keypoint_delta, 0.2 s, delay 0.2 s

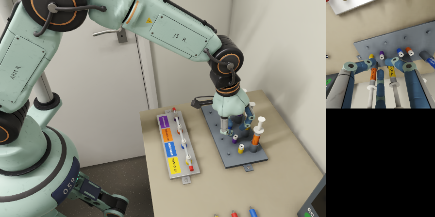R 159 564 474, 21 98 -2, 57 -11 81, 25, tips 0 -21 146, 18 10 146, -17 10 146. Base. Camera 650, -6 70 71, 100 9 0

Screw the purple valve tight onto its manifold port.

R506519502497501496502500503t500500500i501500500m499500500 B500500500
